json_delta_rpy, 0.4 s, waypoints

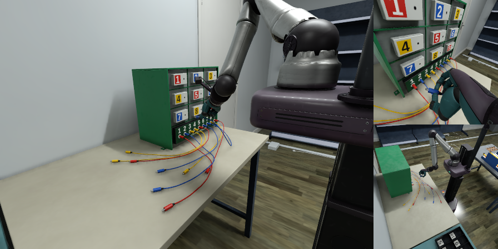R 461 -82 183, 48 18 -86, 40 -91 3, 1, tips 18 34 106, 19 56 108, 7 45 62, -10 43 56, -22 42 51. Base. Camera -9 576 418, 61 -73 -31, -77 -63 -3

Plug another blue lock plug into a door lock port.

{"arm": {"position": {"x": 42.3, "y": -49.5, "z": -15.0}, "rotation": {"roll": -0.1, "pitch": 0.1, "yaw": -24.1}, "grip": 0.00, "thumb": {"thumb_x": 1.5, "thumb_y": 4.9, "thumb_z": -2.0}, "index": {"index_x": 0.2, "index_y": -3.9, "index_z": -1.8}, "middle": {"middle_x": 0.0, "middle_y": -0.6, "middle_z": 0.4}, "ring": {"ring_x": -0.3, "ring_y": -0.6, "ring_z": 0.5}, "little": {"little_x": 1.0, "little_y": -0.9, "little_z": 0.7}}, "base": {"forward": 0.0, "left": -0.1, "turn_left": 0.0}}
